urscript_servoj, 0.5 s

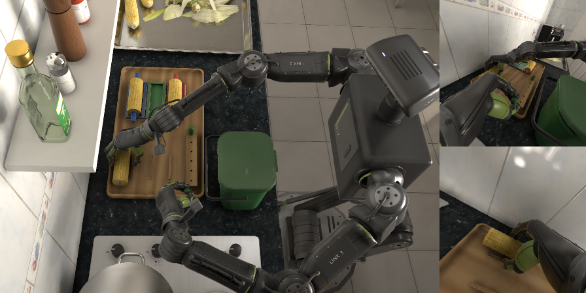R joints 88 3 -106 40 69 -34 57, 743 0 41, 19 21 -96, 98 3 20, 53, tips 15 13 124, 23 80 125, 6 81 125, -10 40 66, -22 40 59. L joints 71 42 -60 69 125 -72 -6, 540 140 145, -46 -59 -66, -76 65 -5, 8, tips 15 -35 124, 24 -56 125, 7 -60 126, -11 -43 56, -22 -42 51. Torso joints 434. Base. Camera 520 642 1227, -6 -51 -86, -100 -1 7
servoj([1.5294, 0.0512, -1.8456, 0.7019, 1.2104, -0.5929, 0.9913]) # right
rq_move(115) # right
set_thumb([0.015, 0.013, 0.124]) # right
set_index([0.023, 0.080, 0.125]) # right
set_middle([0.006, 0.081, 0.125]) # right
set_ring([-0.010, 0.040, 0.066]) # right
set_little([-0.022, 0.040, 0.059]) # right
servoj([1.2473, 0.7325, -1.0494, 1.2047, 2.1747, -1.2623, -0.1090]) # left
rq_move(234) # left
set_thumb([0.015, -0.035, 0.124]) # left
set_index([0.024, -0.056, 0.125]) # left
set_middle([0.007, -0.060, 0.126]) # left
set_ring([-0.011, -0.043, 0.056]) # left
set_little([-0.022, -0.042, 0.051]) # left
set_torso([0.434])
set_base([0.000, 0.000, 0.0000])

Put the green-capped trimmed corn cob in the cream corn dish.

servoj([1.5215, 0.0590, -1.8554, 0.7244, 1.1761, -0.5858, 1.0329]) # right
rq_move(145) # right
set_thumb([0.015, 0.024, 0.124]) # right
set_index([0.024, 0.078, 0.125]) # right
set_middle([0.006, 0.079, 0.125]) # right
servoj([1.2474, 0.7326, -1.0495, 1.2039, 2.1750, -1.2626, -0.1094]) # left
rq_move(255) # left
set_thumb([0.015, -0.051, 0.118]) # left
set_index([0.023, -0.049, 0.122]) # left
set_middle([0.006, -0.049, 0.121]) # left
set_ring([-0.011, -0.043, 0.055]) # left
set_little([-0.021, -0.041, 0.051]) # left
set_base([0.000, 0.000, 0.0001])
